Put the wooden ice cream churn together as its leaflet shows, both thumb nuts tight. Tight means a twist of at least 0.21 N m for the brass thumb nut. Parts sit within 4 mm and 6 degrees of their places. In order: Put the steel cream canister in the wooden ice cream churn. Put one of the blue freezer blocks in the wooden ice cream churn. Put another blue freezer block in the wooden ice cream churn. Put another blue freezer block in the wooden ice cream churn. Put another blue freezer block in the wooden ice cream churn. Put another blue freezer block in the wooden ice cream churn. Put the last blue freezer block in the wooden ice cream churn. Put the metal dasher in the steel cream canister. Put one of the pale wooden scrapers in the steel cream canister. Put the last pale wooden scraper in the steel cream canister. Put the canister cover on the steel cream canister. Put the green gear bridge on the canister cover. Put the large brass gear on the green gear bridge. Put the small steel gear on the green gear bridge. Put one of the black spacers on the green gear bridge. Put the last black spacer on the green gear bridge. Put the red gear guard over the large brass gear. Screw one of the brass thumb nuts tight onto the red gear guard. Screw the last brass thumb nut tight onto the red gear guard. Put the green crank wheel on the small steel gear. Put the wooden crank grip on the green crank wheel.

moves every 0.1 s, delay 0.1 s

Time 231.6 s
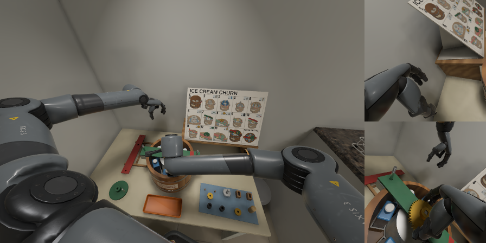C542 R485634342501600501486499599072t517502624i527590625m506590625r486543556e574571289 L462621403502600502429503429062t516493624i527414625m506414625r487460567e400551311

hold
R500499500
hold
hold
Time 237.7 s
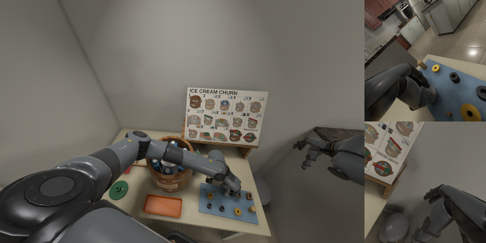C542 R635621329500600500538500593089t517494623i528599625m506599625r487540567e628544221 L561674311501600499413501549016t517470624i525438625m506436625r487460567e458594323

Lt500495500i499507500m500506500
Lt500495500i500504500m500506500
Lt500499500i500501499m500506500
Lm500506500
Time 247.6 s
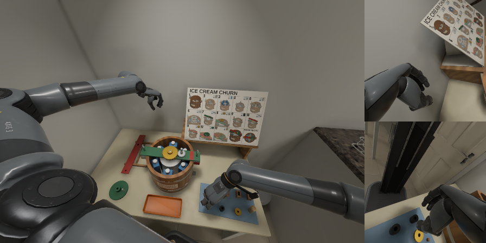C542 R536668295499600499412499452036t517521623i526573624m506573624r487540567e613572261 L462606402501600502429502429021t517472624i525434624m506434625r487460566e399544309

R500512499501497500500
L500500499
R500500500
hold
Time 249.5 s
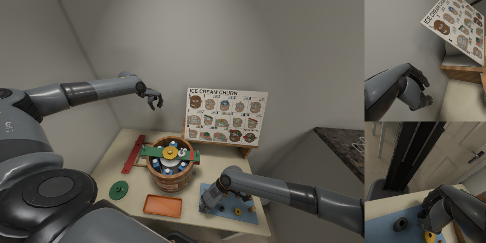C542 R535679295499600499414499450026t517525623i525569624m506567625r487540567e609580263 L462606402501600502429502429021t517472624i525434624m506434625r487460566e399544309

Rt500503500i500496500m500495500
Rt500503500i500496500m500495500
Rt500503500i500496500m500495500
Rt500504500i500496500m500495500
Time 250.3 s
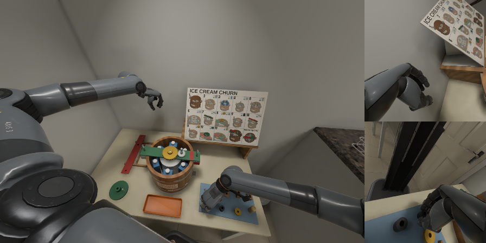C542 R535679295499600499414499450016t517528624i525561625m506559625r487540567e609580263 L462606402501600502429502429021t517472624i525434624m506434625r487460566e399544309

Rt501512497
R500500500i500495499r500500497
R500499500r500500497
R500493500r500500497
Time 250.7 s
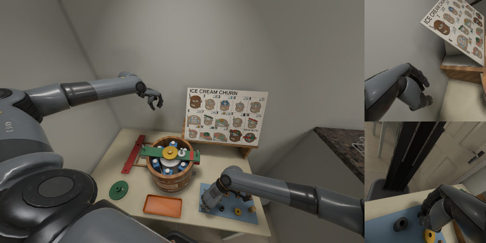C542 R536679295499600499414499450013t517531623i525562624m506559624r487540564e609580263 L462606402501600502429502429021t517472624i525434624m506434625r487460566e399544309

R500485500r500500497
R500473500500501500500e508482500
R500462500500503500500r500500497e512474498
R500450500500504500500t501511497i500494498m500494498
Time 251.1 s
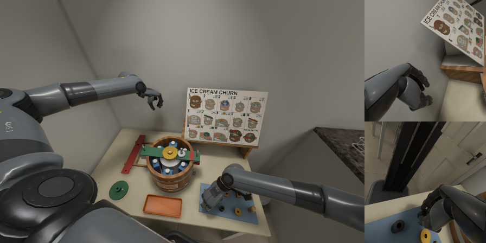C542 R536670295499600500413499451013t517530623i525561625m506559624r487540560e612573262 L462606402501600502429502429021t517472624i525434624m506434625r487460566e399544309

R500440500500504500500t501512497r500501497
R500435501500505500500t501514496i499493497m500493497e514463490
R499435503499506500500
R496437509499508500500t501514496m500492497r500501499
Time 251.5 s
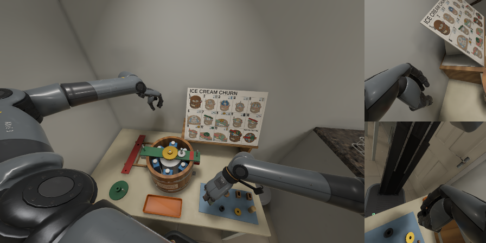C542 R535644296499600501410500457013t517531623i525561624m506558625r487541557e619557257 L462606402501600502429502429021t517472624i525434624m506434625r487460566e399544309

R494441515499510500500r500502499
R492451523499512500500e498477504 Le500500500
R489464530499513500500e494483510
R486479539500515501500t501512497i500494499m500494497e488492519
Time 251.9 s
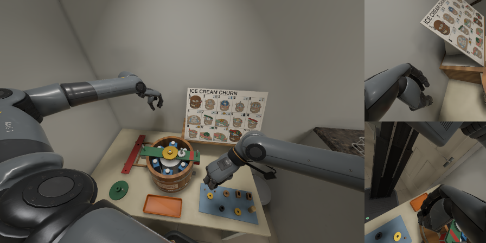C542 R533620304500600500404500473013t517531623i525561624m506558625r486543556e618547258 L462606403501600502429502429021t517472624i525434624m506434625r487460566e399544309

R483490545500517501500t501510498i500496499m500495498
R482497550500518500500t501510497i500495499m500495497
R481500551500518500500t501512497i500494498m500494497
R483500546501517501500t501514496i499493498m500493497
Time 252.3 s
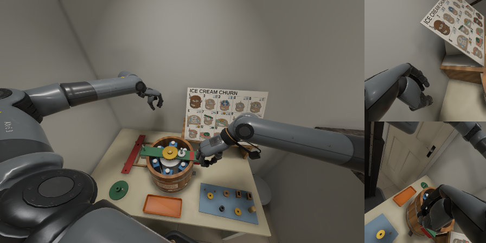C542 R525616324500600499400500498013t517530623i525561624m506558625r486543556e610547270 L462606402501600502429502429021t517472624i525434624m506434625r487460566e399544309

R486500538502514501500m500493497e483499518
R491503524501509500500t501514496e487499513
R496506512501505500500e492500508
R499505505t500512497i500494498m500494497e498502502
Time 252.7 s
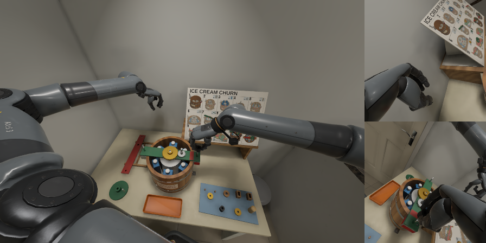C542 R519617337499600499401499516013t517531623i525561624m506558625r486543556e605548275 L462606402501600502429502429021t517472624i525434624m506434625r487460566e399544309

Rt500509498i500495499m500495498e500501500
hold
Rt500510497
Ri500495498
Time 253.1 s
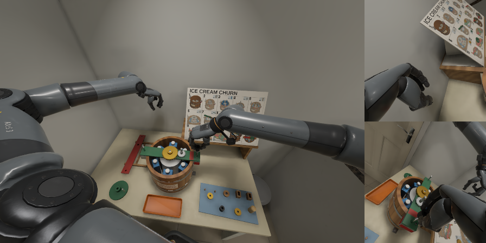C542 R519618338499600500401499517013t517530624i525561625m506558625r486543556e604548276 L462606402501600502429502429021t517472624i525434624m506434625r487460566e399544309

R501500500
R502500500499500500500
hold
R500501500
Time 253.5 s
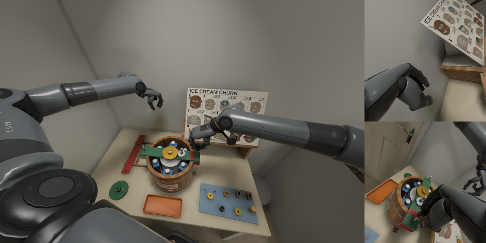C542 R520618338499600500401499517013t517530623i525561624m506558625r486543556e604548275 L462606402501600502429502429021t517472624i525434624m506434625r487460566e399544309

R500503500
R500505500
R500505500
R500505500
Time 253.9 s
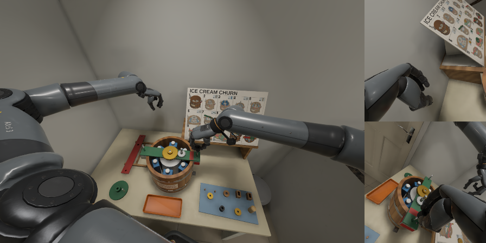C542 R520620339499600500401499517013t517530623i525561624m506558625r486543556e604549276 L462606402501600502429502429021t517472624i525434624m506434625r487460566e399544309

R500506499
R500506499
R500505500
R500505500
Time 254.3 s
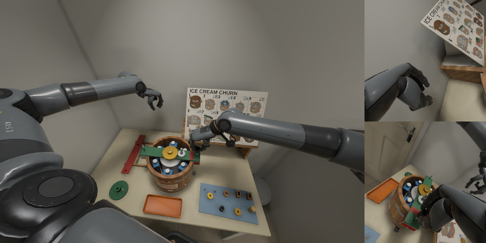C542 R520622338499600499401499517013t517530623i525561624m506558625r486543556e604550276 L462606402501600502429502429021t517472624i525434624m506434625r487460566e399544309

R500505500
R500505500
R500506500
R500506500
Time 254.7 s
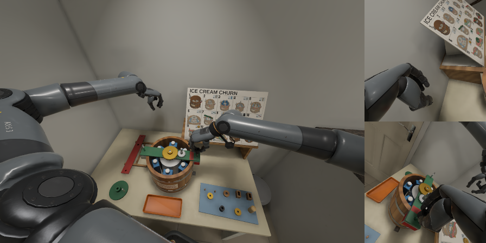C542 R520624338499600500401499517013t517530623i525561624m506558625r486543556e604552276 L462606402501600502429502429021t517472624i525434624m506434625r487460566e399544309

R500505500
R500505500
R500506499
R500506499
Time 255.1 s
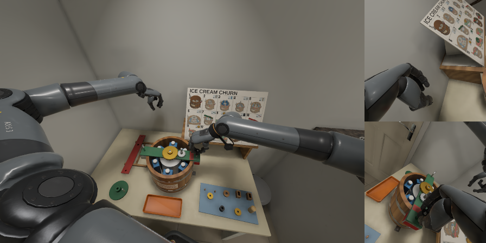C542 R520627338499600499401499517013t517530623i525561624m506558625r486543556e603553276 L462606402501600502429502429021t517472624i525434624m506434625r487460566e399544309

R500505500
R500505500
R500505500
R500505500
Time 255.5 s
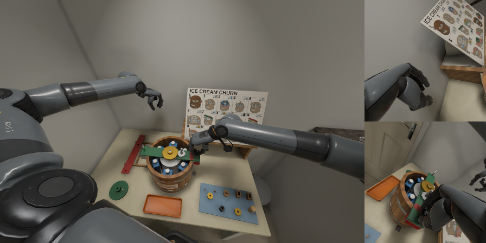C542 R520630338499600499401499517013t517530623i525561624m506558625r486543556e603554277 L462606402501600502429502429021t517472624i525434624m506434625r487460566e399544309

R500506499
R500506499
R500505500e499498501
R500505500e499498501
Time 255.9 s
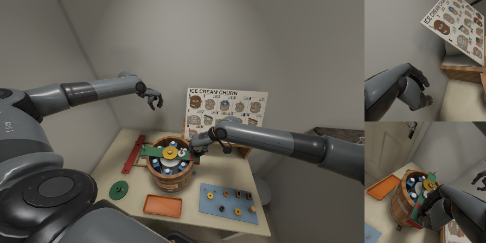C542 R520632338499600499401499517013t517530623i525561624m506558625r486543556e603555277 L462606402501600502429502429021t517472624i525434624m506434625r487460566e399544309

hold
Rt501511497
R500500500t502513496m500494497
Ri500495498
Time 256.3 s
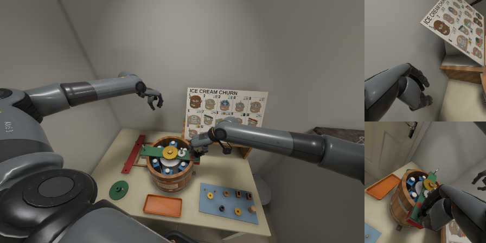C542 R519632339499600500401499517013t517530623i525561624m506558625r486543556e603555277 L462606403501600502429502429021t517472624i525434624m506434625r487460566e399544309

hold
Rt500512497
hold
hold
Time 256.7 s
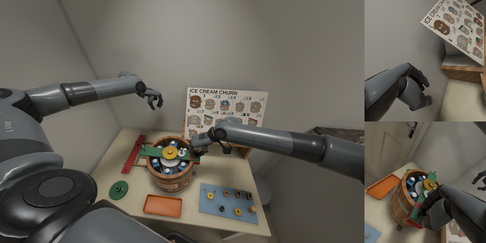C542 R519632338499600500401499517013t517531623i525561624m506558624r486543556e602555277 L462606402501600502429502429021t517472624i525434624m506434625r487460566e399544309

R501500500t500506499i500497500m500497499
Rt501500500i500501500m500499500
Rt500499500m500501500
Rt500499500i500502500m500502500
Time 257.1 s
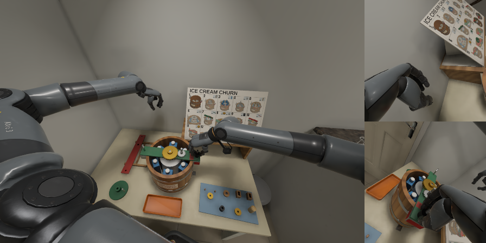C542 R520632338499600500401499517015t518529624i525563624m506559625r486543556e603555277 L462606402501600502429502429021t517472624i525434624m506434625r487460566e399544309

Rt500498500i500502500m500502500
Rt500498500i500503500m500503500
Rt500494500i501506500m500510500r500498504
Rt500496500r500497506
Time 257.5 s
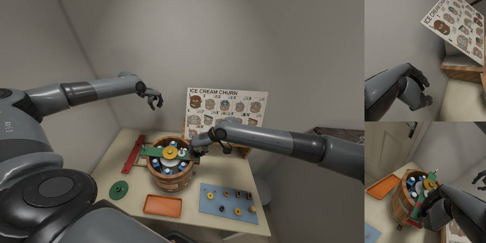C542 R520632338499600500401499517022t517527624i525566624m506563625r486543557e603555277 L462606402501600502429502429021t517472624i525434624m506434625r487460566e399544309

Rm500507500r500498507
Rr500499506
R500495500r500500505 L505500494500503500500t500505499i500495500m500495500
R500486500 L513500484500507500500t500507499i501493500m500493500
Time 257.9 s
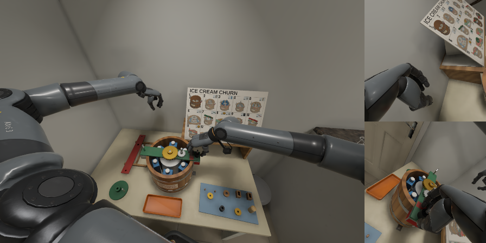C542 R520632338499600499401499517030t517524624i526570624m506570625r487540565e603554277 L463606401501600502428502431023t517473624i525433624m506434625r487460566e399544309

R500474500500501500500 L517500478500510500500m500493500
R500462499500502500500 L519499475500511500500t500504500
R505458499500503500500e507476493 L520499475499511500500
R515463499500506500500 L520500476499511500500
